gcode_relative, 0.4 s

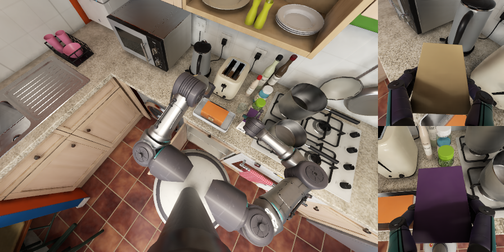R 437 -90 1117, 67 0 -74, 0 -100 0, 55, tips 0 -32 96, 8 34 97, -8 36 99. L 477 262 1120, 51 57 -64, 74 -67 -1, 57, tips 0 33 97, 8 -32 97, -8 -38 99. Camera 28 31 1720, 30 20 -93, 55 -84 0

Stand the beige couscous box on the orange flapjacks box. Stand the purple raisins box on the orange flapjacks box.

T1 G91 G1 X0.2 Y0.9 Z0.4 A0.0 B0.0 C0.0 S40.9
T2 G91 G1 X-8.2 Y-38.3 Z-0.6 A0.0 B0.1 C-15.6 S41.8
